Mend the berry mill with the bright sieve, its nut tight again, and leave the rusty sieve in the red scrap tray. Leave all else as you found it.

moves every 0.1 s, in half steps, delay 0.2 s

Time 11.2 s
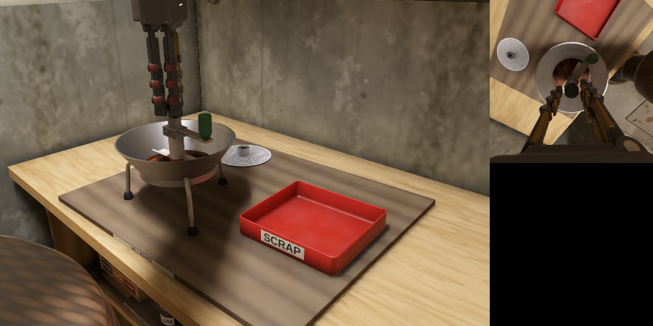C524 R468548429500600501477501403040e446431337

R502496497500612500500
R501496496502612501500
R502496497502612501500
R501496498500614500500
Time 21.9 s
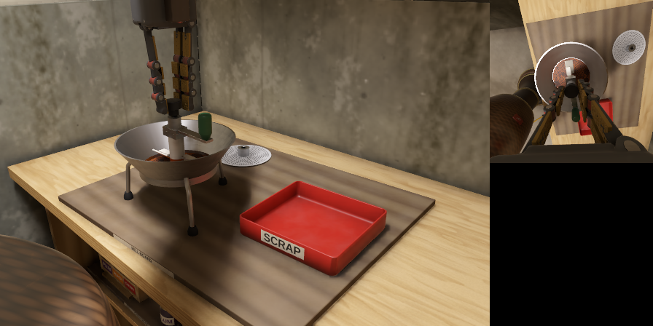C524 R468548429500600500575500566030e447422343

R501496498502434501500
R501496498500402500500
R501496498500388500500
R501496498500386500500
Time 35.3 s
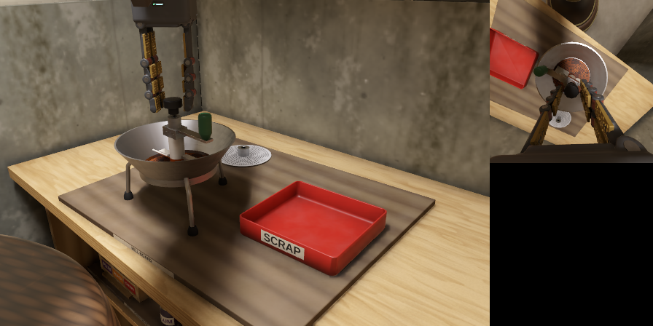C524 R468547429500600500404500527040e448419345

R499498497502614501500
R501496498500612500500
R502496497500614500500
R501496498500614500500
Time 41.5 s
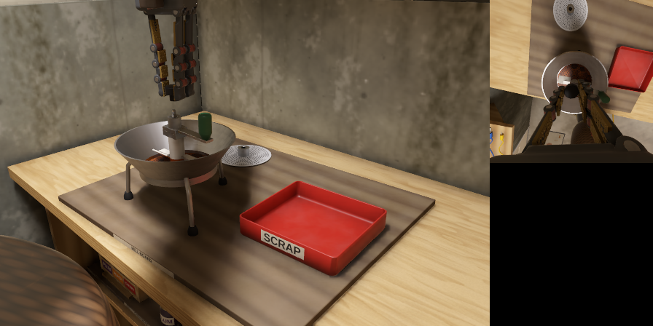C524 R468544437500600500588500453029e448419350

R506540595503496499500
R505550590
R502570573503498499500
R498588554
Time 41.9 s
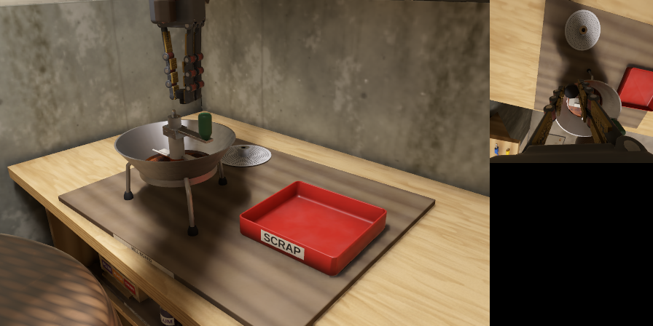C524 R469551458500600499589500455029e451431368

R498602532504498501500
R498602518
R498598506
R499584502
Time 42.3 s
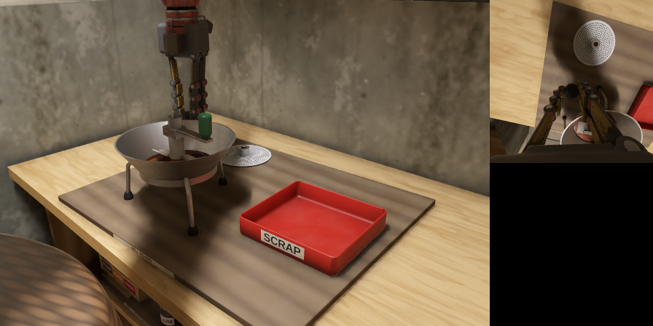C524 R469568471500600499590500456029e452446381

R500562500
R501542498
R499524497500500500500
R501518496
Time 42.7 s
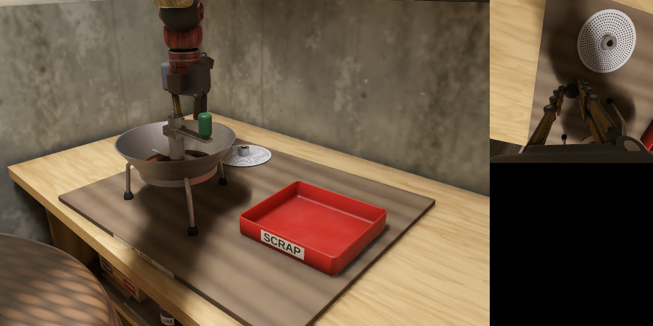C524 R468587473500600500590500457029e453457387

R501510496
hold
hold
R501498496500500500519
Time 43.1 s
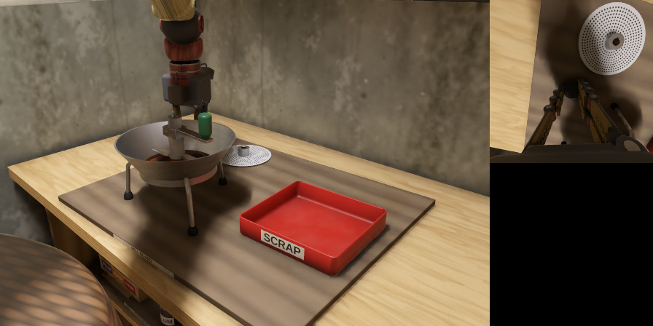C524 R468591473500600500590500457029e453460389

hold
hold
hold
R501496498
hold
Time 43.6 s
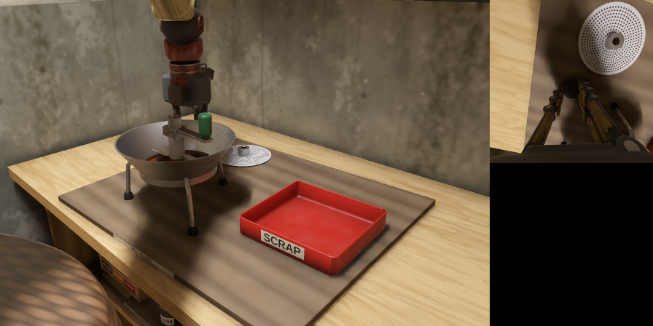C524 R468591472500600500590500457033e453460389

hold
hold
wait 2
R501476498
R501452498500500500492
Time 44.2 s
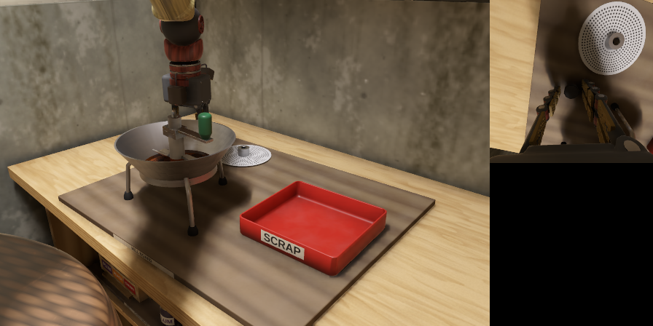C524 R468591473500600500590500457048e453460389

R501428498
R500420493503500499500
R497404491511500495500
R493392486518502491500
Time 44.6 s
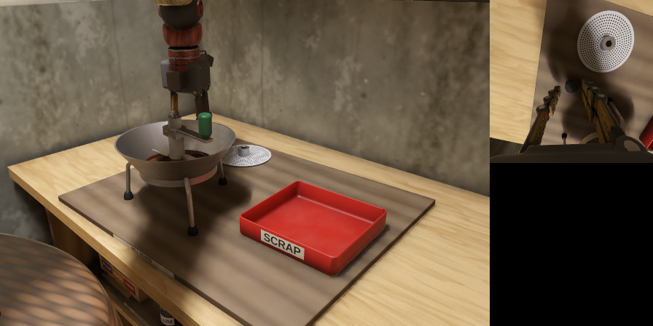C524 R468582472500600500590500457048e453455386

R489388473526504486500
R485394461529504486500
R483402446530506484500
R482406437533506483500
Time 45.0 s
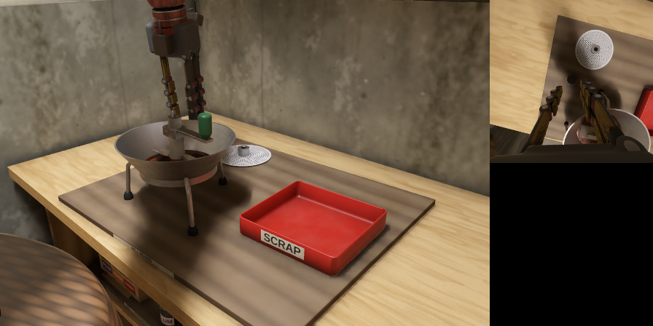C524 R467562469507599515589500455040e449438374

R482416423533506483500
R483426414531506482500
R485444411529506486500
R489456416526506486500
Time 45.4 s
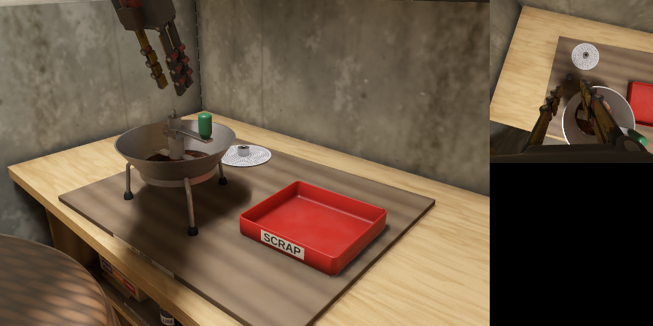C524 R463544456520591537587501452040e442420349

R492468418522506488500
R494478422522506488500
R496488423522506488500
R502496422522508488500
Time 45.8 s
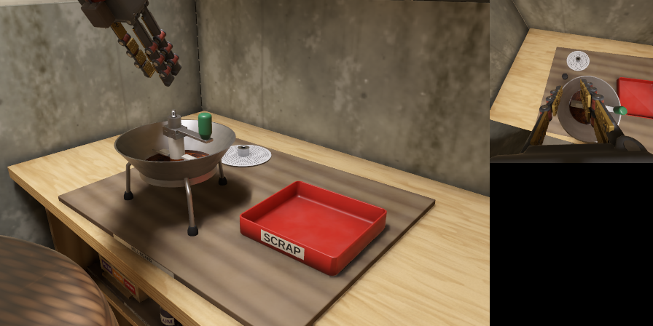C524 R460536439530580552586502448040e437417323

R509508422522510488500
R512522431521510490500
R514530457514508493500
R514526483508506496500
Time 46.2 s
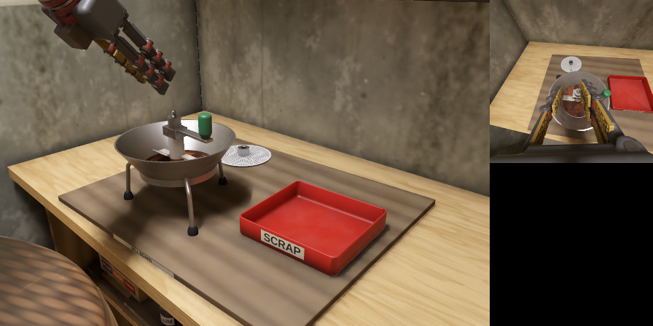C524 R461537423539568562583503444040e436427298

R508516498
hold
hold
hold
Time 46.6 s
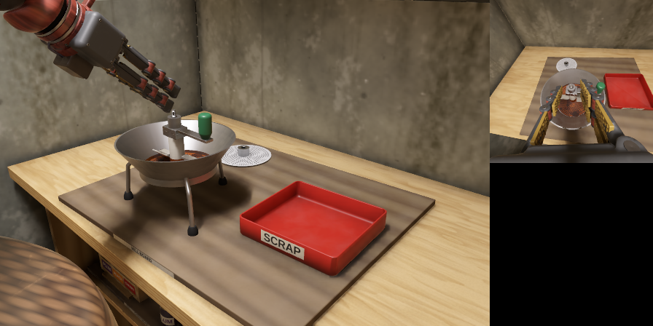C524 R463542420543564564581504442040e436437291

hold
hold
hold
R501496498
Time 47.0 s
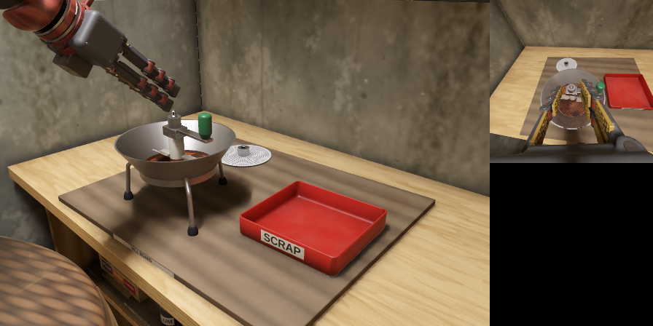C524 R462542420543564564581504442040e436437291

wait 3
R509510508503502499500e499502523
R516526520e501504546
R520540528e498504564
R520540528
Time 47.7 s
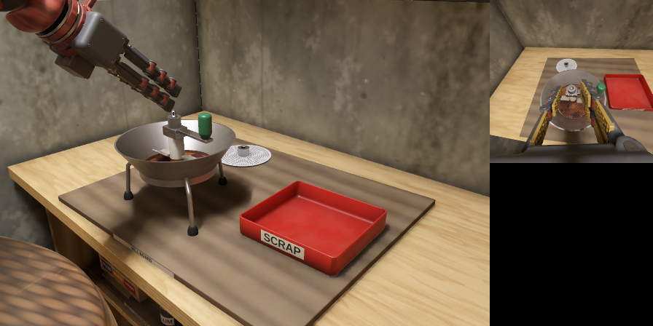C524 R463543421543563564581504441040e436436293

R517534518500500500500
R511526509
R506510502
hold
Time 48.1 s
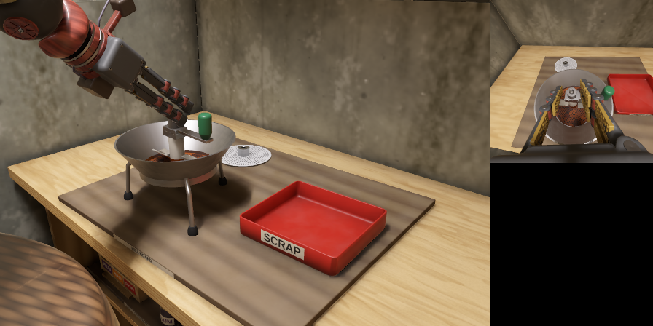C524 R467551427544563564581504441040e436437305

hold
R501498498500500500472
hold
hold
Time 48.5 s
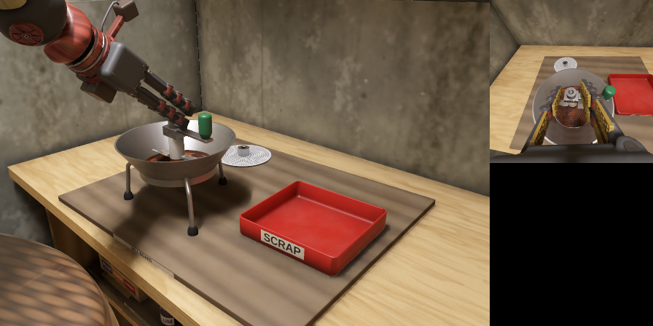C524 R467552427544563564581504441040e436437306

hold
hold
hold
hold
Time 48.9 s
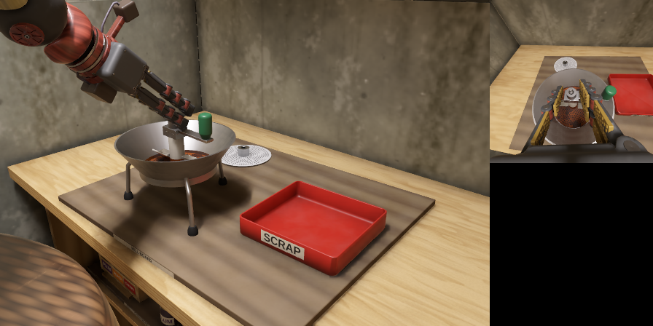C524 R467552427544563564581504441033e436437307

hold
hold
hold
hold
